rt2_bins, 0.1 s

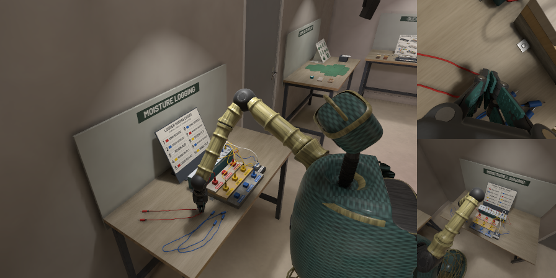R 685 -215 34, 7 -19 -98, -94 -33 -1, 3. Base. Camera 228 808 1166, 31 -80 -52, -94 -33 -5

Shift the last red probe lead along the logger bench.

0 128 128 129 128 128 128 255 128 128 128
